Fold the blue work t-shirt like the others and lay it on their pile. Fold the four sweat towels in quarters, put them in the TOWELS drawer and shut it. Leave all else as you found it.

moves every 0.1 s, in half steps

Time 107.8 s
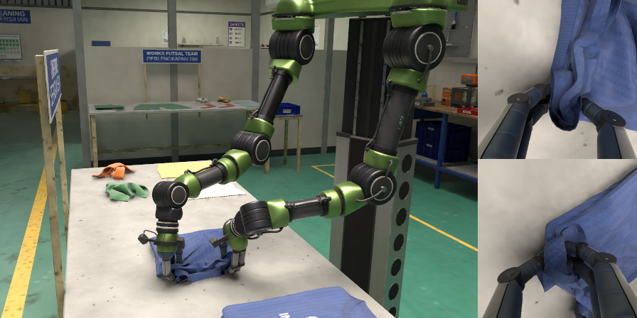C514 R455656546505594534515465593014t500485646i512517648m488513648e511578606 L495656556485596523449473582015t500526646i512493647m488496648e593590553

Rt500517492i500486494m500483493 Lt500498499i500507499
Rt500526487i500479491m500476489 Lt500496499i500503499m500504498
Rt500525486i500479491m500477489 Lt500485495i500509495m500511494
Rt500523488i500481492 Lt500475491i500516491m500518490
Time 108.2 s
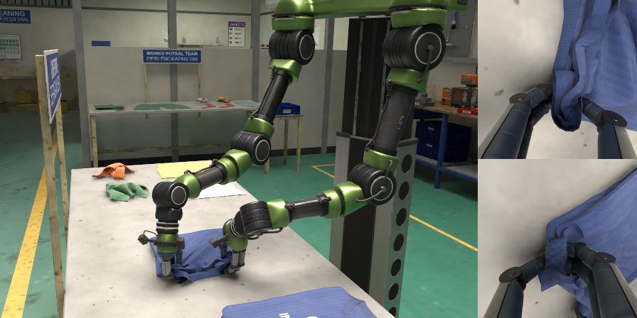C514 R455656546505594535515465592005t500489644i512514646m488509647e511578606 L495656556485596523449473582011t500525645i512496646m488499647e593590553

Lt500471488i500520489m500522488
Lm500520489
Li500516491
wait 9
Rt500521488
hold
hold
hold
hold
R501496506496500499500 L502494504498500499500
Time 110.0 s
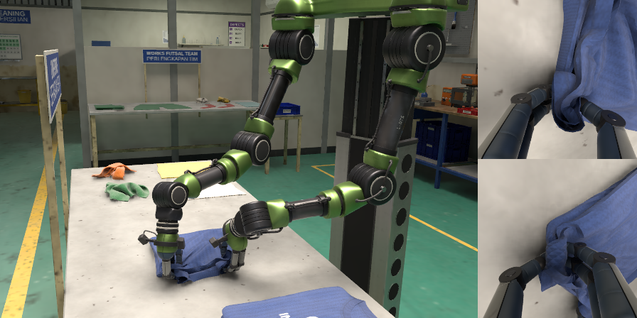C514 R455656546505594535515465593005t500489643i512514646m488510647e511578606 L495656556485596523449473582006t500522644i512499645m488500646e593590553

R500488507493498500500 L501486506495500497500
R500476510487498501500 L500476510492502494500
R499466512483496503500 L499466512488502492500
R500456517481496504500 L497456515488502492500
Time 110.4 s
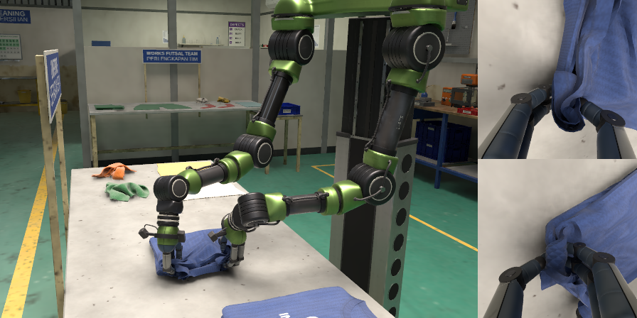C514 R455652547504596527514472595005t500490643i512513646m488509647e513581611 L495652557488598518449478583006t500522644i512499645m488500646e593590554

R498452518478496504500 L496450517486502493500
R499448519479496503500 L498448518485502494500
R499448516482496502500 L499448516482504495500
R499448516483494500500 L499448516481504496500
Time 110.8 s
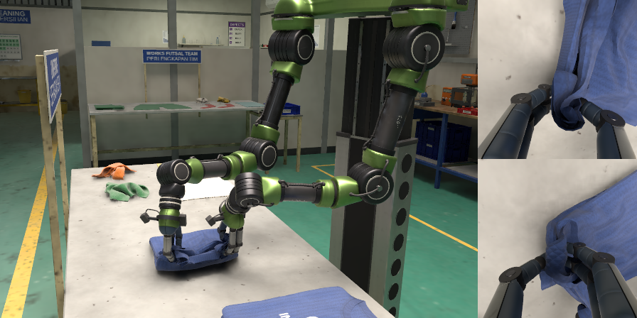C514 R454643550502599516511484598005t500490643i512513646m488509647e517585618 L494644559492599509450489586005t500522644i512499645m488500646e592590555

R499448516484494501500 L499446516479504498500
R498448518484494501500 L498446518481504499500
R499448516486494503500 L498448518481506499500
R499450516487494501500 L499450516481506499500
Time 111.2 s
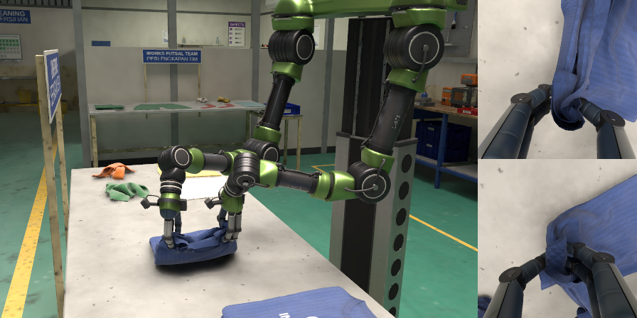C514 R454634553500600506508494599004t500490643i512513645m488509647e520587623 L493635562493600497453499588005t500521644i512499645m488500646e591590557

R498454513487496501500 L500454514481504499500
R499462512490496500500 L501462513486504500500
R500470510492498502500 L500470510488502499500
R501480506494498501500 L501482506
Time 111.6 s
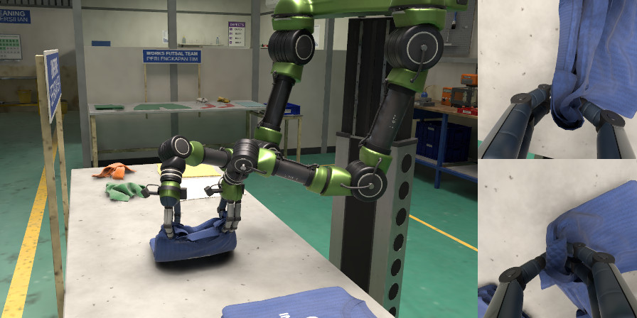C514 R453628554500600500506500600004t500489643i512513645m488509647e521588625 L493628564493599489454507589005t500521644i512499645m488500647e590589558

hold
hold
hold
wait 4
R502486504 L502486504497504505500
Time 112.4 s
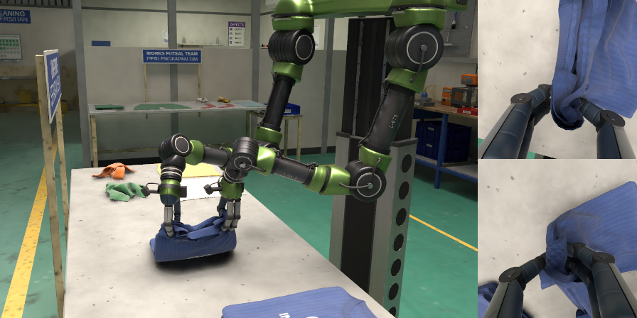C514 R453628554500600500505500600004t500489643i512512645m488509647e521588625 L493628564493599488454508589005t500521644i512499645m488500647e589589559

R502472508500498500500 L502472508493506507500
R500452514 L503452514489510509500
R499438519500498500500 L503440517485512511500
R498430521500498500500 L502432518482514512500
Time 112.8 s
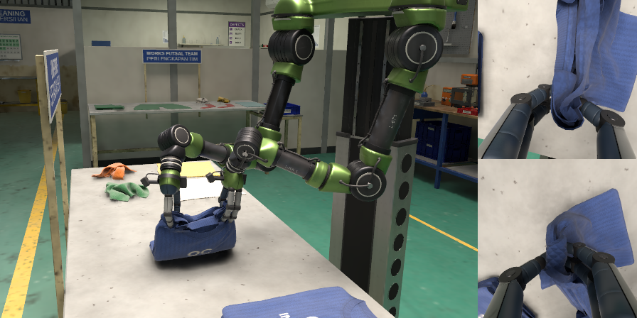C514 R453620557500600500504500600004t500489643i512512645m488509647e520588625 L493620566486597482459511591005t500521644i512499645m488500646e590589560

R498428521500496500500 L501430520481514514500
R498428521 L499428519481514514500
R498432521 L500430517482514512500
R500440517500498500500 L501440516485512511500
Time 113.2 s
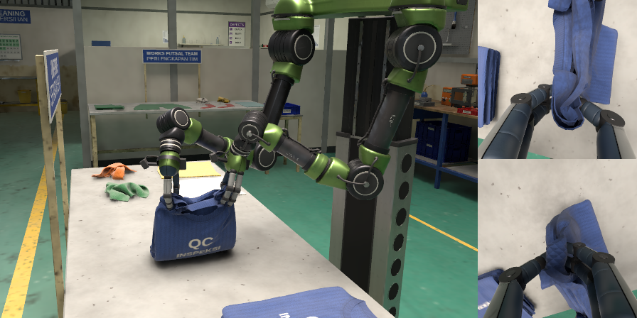C514 R452608560500600499503501600004t500489643i512512645m488509647e517587625 L492608569477593473466519592005t500521644i512499645m488500646e589589562

R501452513 L501452513487508508500
R502468508 L503470509492506504500
L502484504496502502500
hold
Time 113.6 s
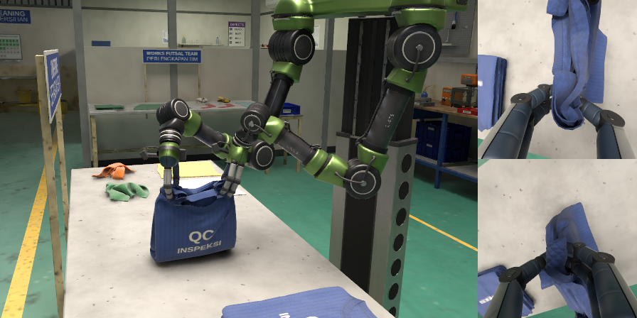C514 R452603562500600499502501600004t500489643i512512645m488509647e516586624 L492603570474591469468522592005t500521644i512499645m488500646e588589563

hold
hold
hold
hold
R503498499 L504498501
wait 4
R503494499 L504496501
R503486499e498486499 L504486501e501488498
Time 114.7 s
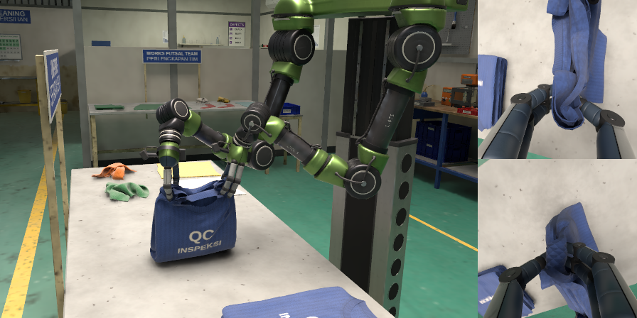C514 R452603562500600500502500600004t500489643i512512645m488509647e516586624 L492603570474591469468522592005t500521644i512499645m488500646e588589563

R503470499e498470499 L503470499e501472498
R503454499e498454499 L503454499e500456500
R503440499e495446497 L503440499e496448499
R504434501e493444495 L504434501e494446501
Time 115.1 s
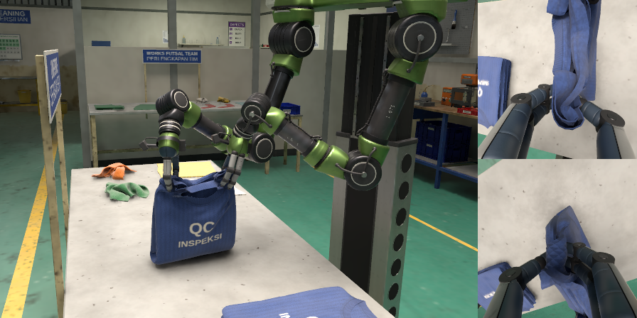C514 R452595562500600500502500600004t500489643i512512645m488509647e515580624 L492595570474591469468522592005t500521644i512499645m488500646e588583563

R503438499e495446497 L503438499e496446499
R503444499e497446498 L502444501e498448499
R502444501e497446498 L502446501e498448499
R502446501e497446498 L502446501e500448500
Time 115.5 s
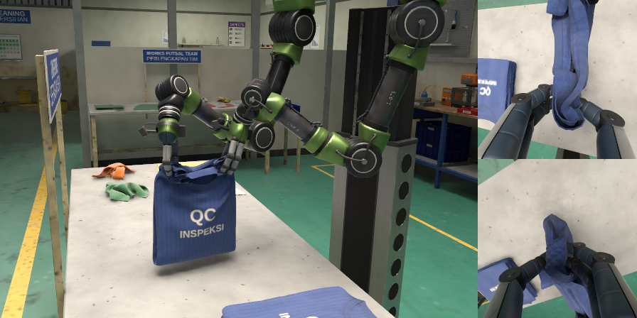C514 R452585562500600500502500600004t500489643i512512645m488509647e515570624 L492585570474591469468522592005t500521644i512499645m488500646e588573563

R503446502e498446499 L504446501e500448500
R504448501e498446499 L504446501e501448498
R504446501e498446499 L504446501e500448500
R503446499e498446499 L503448499e500448500
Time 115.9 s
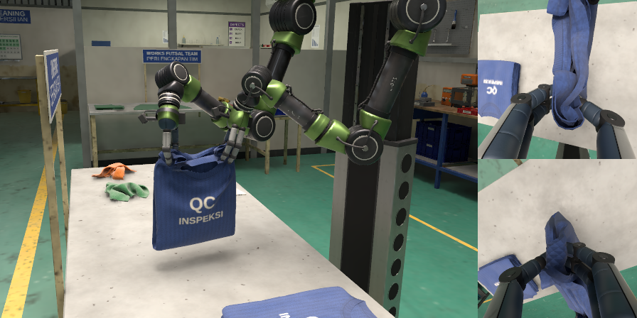C514 R452576562500600500502500600004t500489643i512512645m488509647e515561624 L492576570474591469468522592005t500521644i512499645m488500646e588564563

R503450499e498446499 L503450499e501448498
R503460499e502448501 L503460499e506450499
R503476499e502466501 L503474499e506466499
L504488501
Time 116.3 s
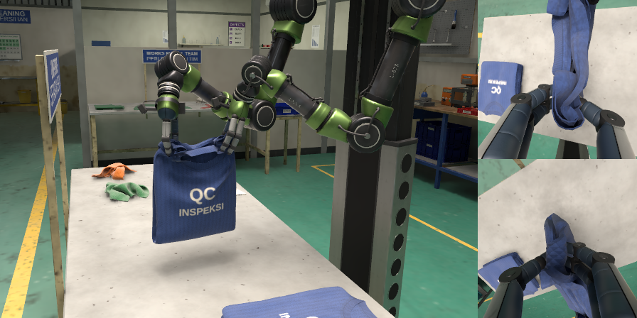C514 R452570562500600500502500600004t500489643i512512645m488509647e515553624 L492570570474591469468522592005t500521644i512499645m488500646e588556563

L504496501
hold
hold
hold
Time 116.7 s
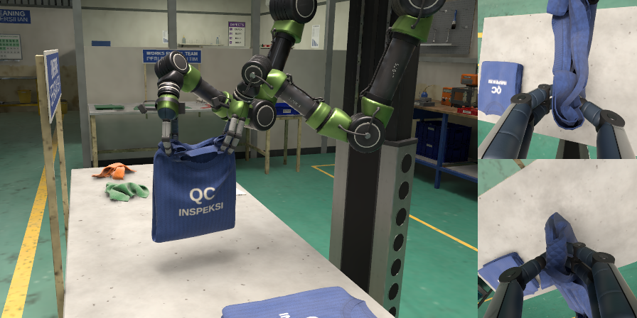C514 R452570562500600500502500600004t500489643i512512645m488509647e516553624 L492570570474591469468522592005t500521644i512499645m488500646e588556563

hold
R504496501 B500502499
B498507497
B497515494
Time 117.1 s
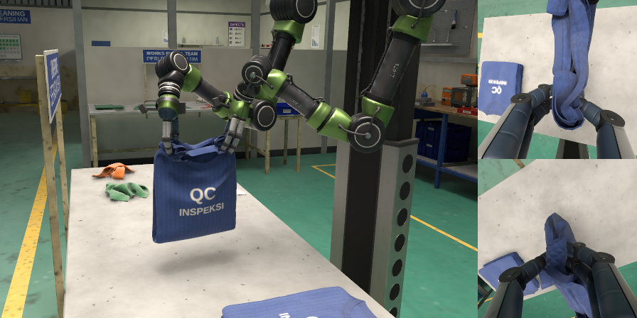C514 R453570562500600499503501600004t500489643i512512645m488509647e517553624 L493570570474591469468522592005t500521644i512499645m488500646e589556562

B495524490
B493532486
B491540483
B490547481
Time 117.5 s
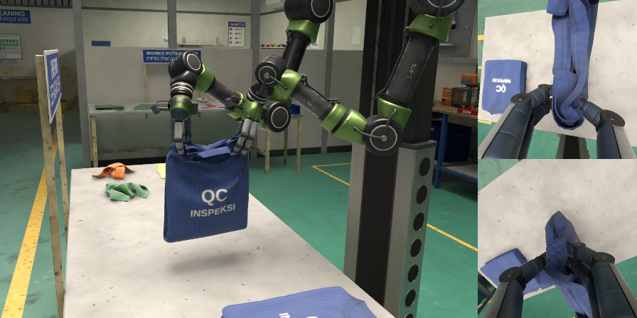C514 R463570558500600499507501600004t500489643i512512645m488509647e528553618 L503570565472591470472522594005t500521644i512499645m488500646e598556554

B489553478
B489558476
B488562474
B487565472
